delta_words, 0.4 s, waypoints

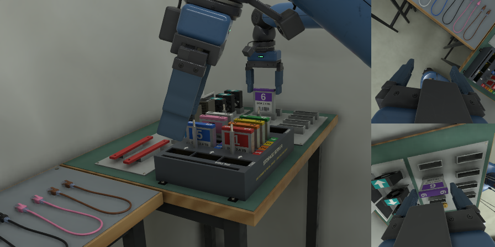R 235 254 1160, 0 100 1, 84 0 -55, 84. L -13 115 422, -34 94 5, 16 0 99, 94. Base. Camera 352, -2 29 96, 100 7 0

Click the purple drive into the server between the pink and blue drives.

R down 13 tipaway 0 close 40 L right 0 B500500500
